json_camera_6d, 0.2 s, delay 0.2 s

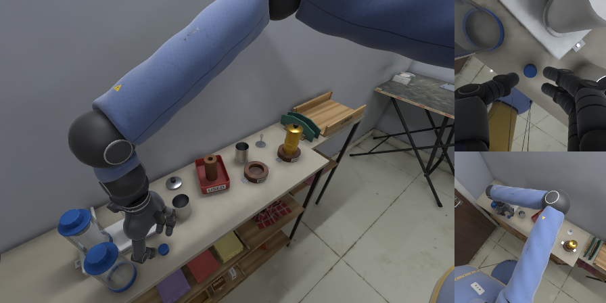R -189 243 557, 1 74 67, 26 -65 71, 38, tips 0 -30 176, 15 30 178, -15 31 177. Base. Camera 620, -1 -74 -68
{"arm": {"position": [-0.189, 0.243, 0.557], "rotation": [-0.964, -0.166, 0.205, 0.264, -0.650, 0.713], "gripper": 0.038, "thumb": [0.000, -0.030, 0.176], "index": [0.015, 0.030, 0.178], "middle": [-0.015, 0.031, 0.177]}, "base": [0.000, 0.000, 0.000]}

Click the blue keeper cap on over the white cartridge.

{"arm": {"position": [-0.188, 0.247, 0.559], "rotation": [-0.965, -0.163, 0.204, 0.260, -0.653, 0.711], "gripper": 0.042, "thumb": [0.000, -0.033, 0.177], "index": [0.015, 0.032, 0.178], "middle": [-0.015, 0.032, 0.178]}, "base": [0.000, 0.000, 0.000]}
